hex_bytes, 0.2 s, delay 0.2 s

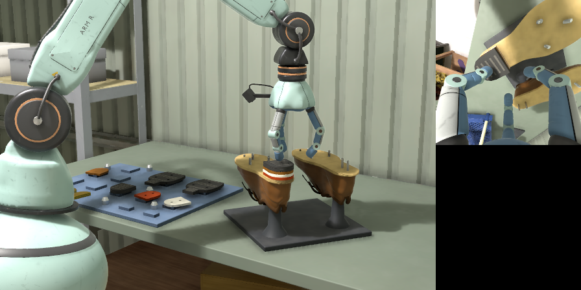R 151 319 1315, 0 100 1, 66 0 76, 63, tips 0 -40 147, 34 19 146, -34 20 147. Base. Camera 1295, 0 23 97, 100 1 0

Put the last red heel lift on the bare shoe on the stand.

8CD7ED7918008008008D980080080080980C800800800800800800800
